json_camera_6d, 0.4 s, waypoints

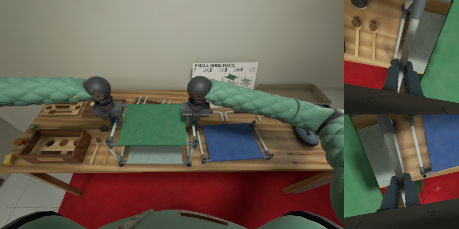R 97 40 683, 0 64 77, 100 0 0, 11. L -263 40 686, 1 63 78, 100 0 -1, 11. Base. Head 0 50. Camera 1560, 0 -63 -77
{"right": {"position": [0.097, 0.040, 0.683], "rotation": [0.006, -0.770, 0.638, 1.000, 0.004, -0.005], "gripper": 0.011}, "left": {"position": [-0.263, 0.040, 0.686], "rotation": [0.006, -0.776, 0.631, 1.000, -0.001, -0.011], "gripper": 0.011}, "base": [0.000, 0.000, 0.000], "head": [0.000, 0.879]}

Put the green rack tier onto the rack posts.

{"right": {"position": [0.090, 0.043, 0.687], "rotation": [0.003, -0.770, 0.638, 1.000, 0.003, -0.001], "gripper": 0.000}, "left": {"position": [-0.273, 0.043, 0.690], "rotation": [0.003, -0.776, 0.631, 1.000, 0.005, 0.001], "gripper": 0.001}, "base": [0.000, 0.000, 0.000], "head": [-0.002, 0.879]}
